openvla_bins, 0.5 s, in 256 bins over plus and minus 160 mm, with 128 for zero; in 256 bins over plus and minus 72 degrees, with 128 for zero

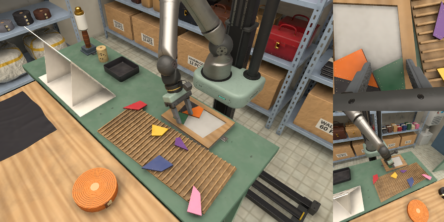R 74 21 959, 32 86 40, -71 50 -50, 61. Base. Camera 1481, -2 -71 -70

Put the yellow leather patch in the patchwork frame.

110 112 103 129 151 150 149 128 128 128
